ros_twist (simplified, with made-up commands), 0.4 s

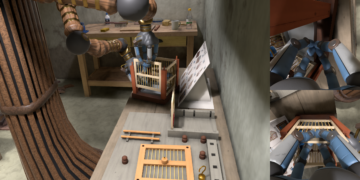R 536 96 236, 0 0 -100, -30 95 0, 4, tips 0 -11 180, 12 0 181, -1 13 180, -13 1 181. L 505 219 58, 47 -25 -85, -86 -36 -37, 0, tips 0 10 177, 15 0 178, 1 -8 177, -13 0 179. Camera 584 -1123 673, -9 89 -44, 100 7 -7

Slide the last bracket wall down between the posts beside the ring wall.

right_twist: {linear: {x: 0.000, y: 0.000, z: 0.000}, angular: {x: 0.00, y: 0.00, z: 0.00}}
right_gripper: {position: 0.000}
right_thumb: {thumb_x: 0.000, thumb_y: 0.066, thumb_z: -0.046}
right_index: {index_x: -0.085, index_y: 0.000, index_z: -0.074}
right_middle: {middle_x: 0.001, middle_y: -0.095, middle_z: -0.074}
right_ring: {ring_x: 0.086, ring_y: 0.001, ring_z: -0.075}
left_twist: {linear: {x: 0.000, y: 0.000, z: 0.000}, angular: {x: 0.00, y: 0.00, z: 0.00}}
left_gripper: {position: 0.000}
left_thumb: {thumb_x: 0.000, thumb_y: 0.000, thumb_z: 0.000}
left_index: {index_x: 0.000, index_y: 0.000, index_z: 0.000}
left_middle: {middle_x: 0.000, middle_y: 0.000, middle_z: 0.000}
left_ring: {ring_x: 0.000, ring_y: 0.000, ring_z: 0.000}
